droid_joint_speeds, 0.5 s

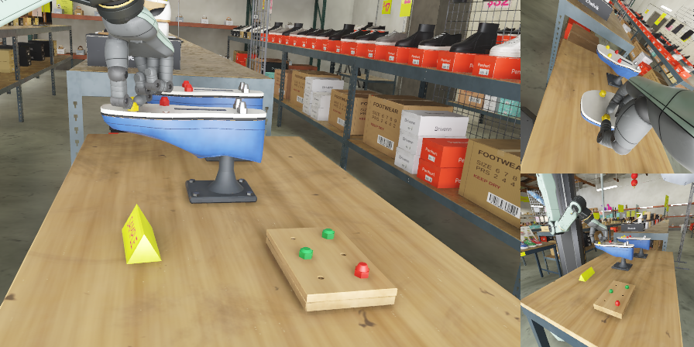R joints -53 -4 121 37 -104 -62, 184 348 160, 0 0 -100, -63 78 0, 7, tips 23 37 129, 24 76 131, 8 52 89, -14 49 79. Torso joints 721. Base. Camera 932 64 297, -77 56 -29, 57 82 6

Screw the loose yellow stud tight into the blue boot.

[-0.08, -0.20, 0.19, -0.28, 0.37, 0.55, 0.99, 0.000, 0.008, -0.003, 0.002, -0.012, -0.003, 0.000, 0.000, -0.002, 0.000, 0.000, 0.000, 0.000, 0.000, 0.000, 0.000]
